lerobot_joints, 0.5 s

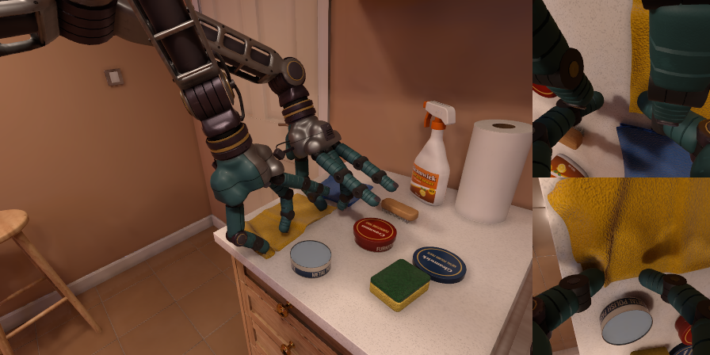R joints -36 60 -19 102 -38 22 60, 701 46 39, 25 -10 -96, 97 2 25, 43, tips 0 -36 231, 37 164 207, 0 35 234, -37 164 206. L joints 8 73 17 52 -16 56 -84, 900 29 43, 2 -40 -92, 0 92 -40, 43, tips 0 36 231, 37 -161 210, 0 -35 235, -37 -164 207. Torso joints 231. Camera 356 -381 451, 56 70 -43, 75 -66 -9
{"right_j1.pos": -36.4, "right_j2.pos": 59.6, "right_j3.pos": -18.9, "right_j4.pos": 101.8, "right_j5.pos": -38.1, "right_j6.pos": 22.2, "right_j7.pos": 59.6, "right_grip.pos": 21, "right_thumb_x.pos": 0.0, "right_thumb_y.pos": -36.2, "right_thumb_z.pos": 231.0, "right_index_x.pos": 36.8, "right_index_y.pos": 164.0, "right_index_z.pos": 206.8, "right_middle_x.pos": 0.0, "right_middle_y.pos": 35.2, "right_middle_z.pos": 234.2, "right_ring_x.pos": -36.8, "right_ring_y.pos": 164.4, "right_ring_z.pos": 206.3, "left_j1.pos": 7.5, "left_j2.pos": 72.9, "left_j3.pos": 17.1, "left_j4.pos": 52.1, "left_j5.pos": -15.6, "left_j6.pos": 55.8, "left_j7.pos": -84.0, "left_grip.pos": 21, "left_thumb_x.pos": 0.0, "left_thumb_y.pos": 35.7, "left_thumb_z.pos": 231.1, "left_index_x.pos": 36.8, "left_index_y.pos": -161.0, "left_index_z.pos": 209.6, "left_middle_x.pos": 0.0, "left_middle_y.pos": -35.1, "left_middle_z.pos": 234.7, "left_ring_x.pos": -36.8, "left_ring_y.pos": -164.1, "left_ring_z.pos": 206.7, "t1.pos": 231.3}

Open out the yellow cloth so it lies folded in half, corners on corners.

{"right_j1.pos": -36.2, "right_j2.pos": 59.1, "right_j3.pos": -20.1, "right_j4.pos": 103.3, "right_j5.pos": -38.7, "right_j6.pos": 20.4, "right_j7.pos": 59.6, "right_grip.pos": 23, "right_thumb_x.pos": 0.0, "right_thumb_y.pos": -38.7, "right_thumb_z.pos": 232.6, "right_index_x.pos": 36.9, "right_index_y.pos": 163.7, "right_index_z.pos": 206.9, "right_middle_x.pos": 0.0, "right_middle_y.pos": 35.3, "right_middle_z.pos": 234.1, "right_ring_x.pos": -36.9, "right_ring_y.pos": 165.2, "right_ring_z.pos": 205.8, "left_j1.pos": 6.3, "left_j2.pos": 75.0, "left_j3.pos": 17.2, "left_j4.pos": 48.3, "left_j5.pos": -15.5, "left_j6.pos": 57.4, "left_j7.pos": -83.8, "left_grip.pos": 23, "left_thumb_x.pos": 0.0, "left_thumb_y.pos": 39.3, "left_thumb_z.pos": 232.6, "left_index_x.pos": 36.9, "left_index_y.pos": -164.5, "left_index_z.pos": 206.5, "left_middle_x.pos": 0.0, "left_middle_y.pos": -35.4, "left_middle_z.pos": 234.9, "left_ring_x.pos": -36.9, "left_ring_y.pos": -163.9, "left_ring_z.pos": 207.2, "t1.pos": 230.9}
